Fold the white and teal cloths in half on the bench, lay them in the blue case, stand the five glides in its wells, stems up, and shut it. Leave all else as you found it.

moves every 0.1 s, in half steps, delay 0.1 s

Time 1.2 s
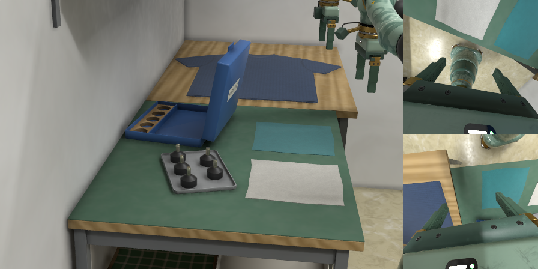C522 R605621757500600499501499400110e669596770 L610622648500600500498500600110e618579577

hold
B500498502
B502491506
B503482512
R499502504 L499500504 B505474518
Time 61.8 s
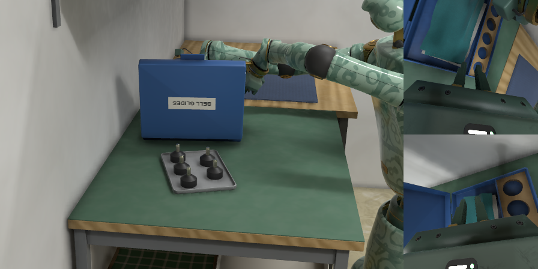C522 R475664734433567469493536593020e577644780 L527664740449582525492466594020e583609660

hold
hold
L517496477498500499504
R506498500 L530494452495500496513
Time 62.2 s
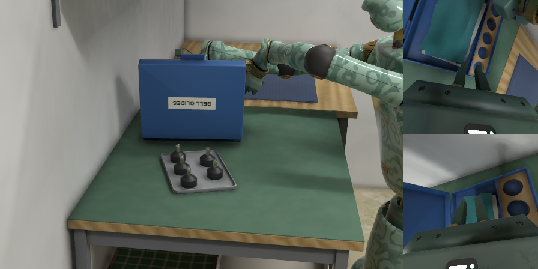C522 R475664734433567469493536593020e577644780 L528664740449582525492466594020e583609660

R525496492503504500500 L544490427492502494500
R550498485507510498503 L554490415491502492509
R575500477511514496500 L561490407489502491500
R590500471514518493500 L560490404489500491514
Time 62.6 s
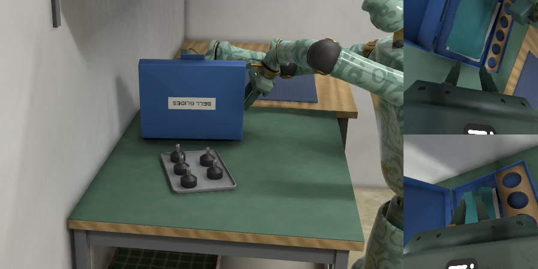C522 R482664732432569474497533594023e578645783 L537663725452585522491471595042e583602647

R597498470515520492500 L560490404489500488500
R601498468515520492505e501486508 L560492404489500488514
R602500466515520492500 L562492403488500490500
R603500469513522490500 L562490403488500490500
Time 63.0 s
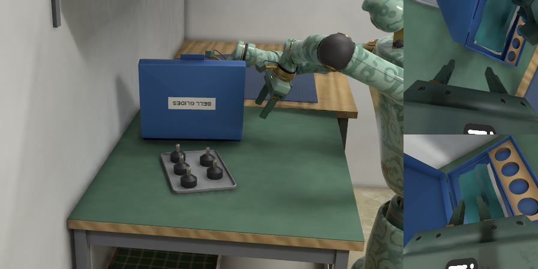C522 R502664725433573490512524596028e580645788 L549661705458589516490478597070e586595630

R604500468515522489500 L560490404488500490500
R602498466515522489500 L560490404489500488500
R604498465513522488500 L562490403488500490500
R604498465512522486500 L562490403488500490500
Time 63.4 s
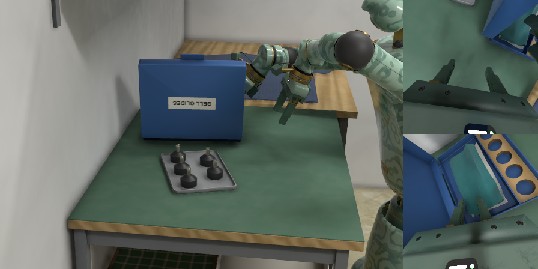C522 R523664719437578507528514595028e577640784 L561659686464593510490486598070e592590614

R598498468510520488500 L562490406488500490500
R590498471512520489500 L562490406491500489500
R580498477509518489500 L558492410489500491500
R567496480508516491500 L553492416489500491500e547514435
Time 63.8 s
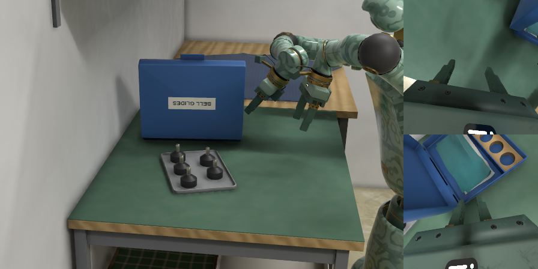C522 R542664713445581521541504591028e574626775 L574657666470595503489493599070e603587598

R540498490 L547492430491498492500e539526439
R517500496502504494500 L538494440492498494500e528532448
L523496464494500495500e515522470
hold
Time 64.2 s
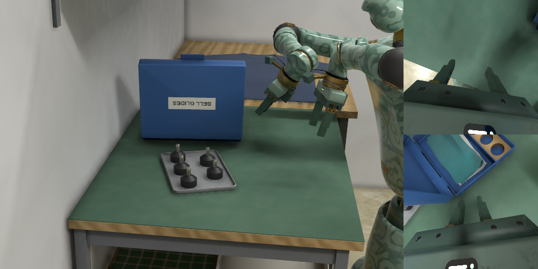C522 R549664711449582526546500589028e574617770 L582656652474597498489499599070e612593583

R502500501500500500500
hold
B500501499
B502506500
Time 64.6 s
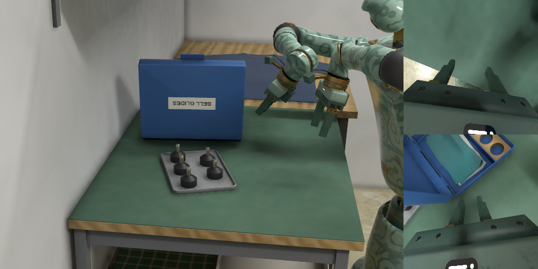C522 R549664711449582526546500589028e574617770 L582656652475597497489500599070e612593583

B505516502
B509527504
B512538506
B515546508
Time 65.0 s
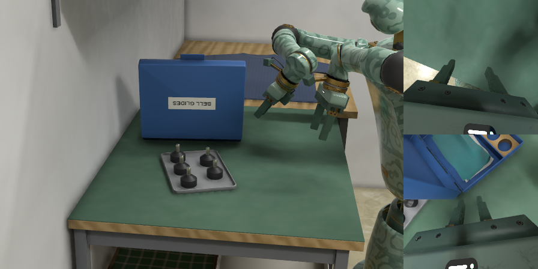C522 R547664702449582526546500589028e572617763 L581656643475597497488500599070e611593577

B517553508
B519558509
B520560509
B519559509
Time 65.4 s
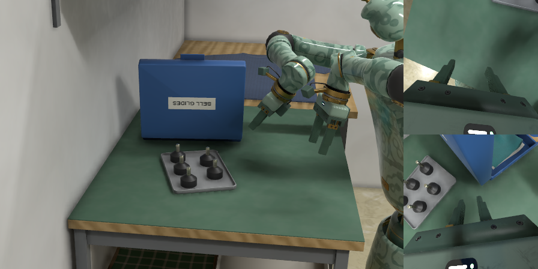C522 R540664676448582525543500590028e565617739 L576656618475597496486500599070e608593554

B518555509
B516550508
B514542507
B511533505
